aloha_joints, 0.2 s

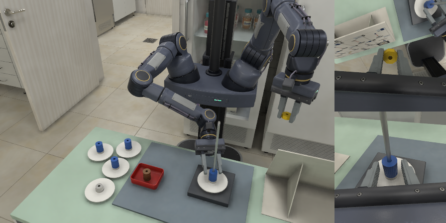R joints 9 95 46 93 5 -64 106, 587 116 82, 87 31 -39, 34 -94 0, 43. L joints -16 38 -36 58 2 85 141, 567 312 356, 0 0 -100, -43 -90 0, 25. Torso joints 529. Base. Camera 1296 189 824, -78 -27 -56, -32 95 -2
[-0.276, 0.666, -0.632, 1.014, 0.031, 1.476, 2.469, 0.23, 0.159, 1.665, 0.803, 1.624, 0.080, -1.120, 1.851, 0.39, 0.529, 0.000, 0.000, 0.000]

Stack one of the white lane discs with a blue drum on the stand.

[-0.276, 0.666, -0.632, 1.014, 0.031, 1.476, 2.469, 0.00, 0.194, 1.641, 0.798, 1.741, 0.069, -1.204, 1.861, 0.39, 0.529, 0.000, 0.000, 0.000]
